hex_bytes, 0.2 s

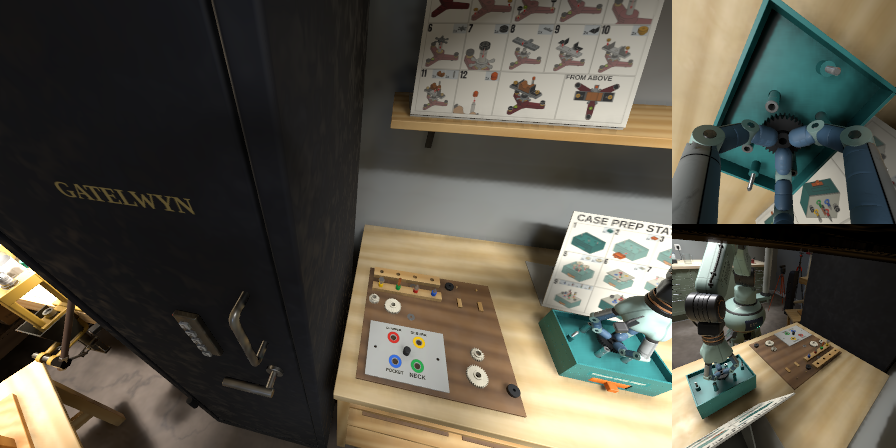R 675 617 282, 0 100 -1, 22 1 98, 14, tips 0 -16 132, 12 7 133, -13 7 132. Base. Camera 1567, 0 65 76, 100 0 0

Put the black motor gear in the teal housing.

8017FD822800800800FFF800800800800800800800800800800800800
